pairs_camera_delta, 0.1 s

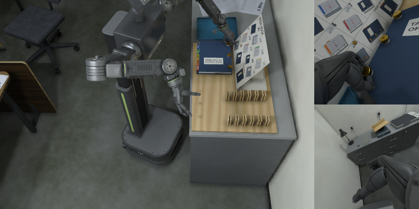R 161 0 1331, 87 41 27, -41 91 -8, 81, tips 13 -10 103, 18 89 104, 3 90 105, -11 90 102, -24 88 86. L 507 -429 2164, 8 56 82, -84 -41 36, 15, tips 14 -20 91, 14 -58 91, 6 -36 62, -8 -34 56, -18 -33 50. Base. Camera 1624, -8 -56 -82

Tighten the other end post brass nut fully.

R: position x=+0 y=+0 z=+0 rotation rx=+0.1 ry=+0.0 rz=+0.0 | L: position x=+0 y=+0 z=+0 rotation rx=+0.0 ry=+0.1 rz=+0.1 grip=-4 thumb thumb_x=+0 thumb_y=-3 thumb_z=-1 index index_x=+1 index_y=+4 index_z=+0 middle middle_x=+0 middle_y=+0 middle_z=+0 ring ring_x=+0 ring_y=+0 ring_z=+0 little little_x=+1 little_y=+0 little_z=-1 | base forward=+0 left=+0 turn_left=+0.0
